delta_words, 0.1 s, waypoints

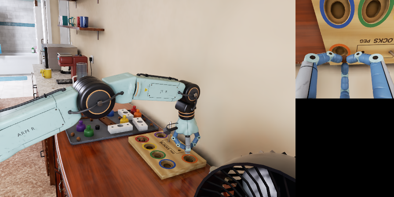R 186 458 801, 13 99 8, 5 -9 99, 12, tips 0 -15 132, 11 7 132, -11 7 132. Base. Camera 1480, 2 30 95, 100 -6 0

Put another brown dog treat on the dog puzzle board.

R right 10 down 4 near 5 cw 1 close 12t500505497i493495495m507495495 B500500500
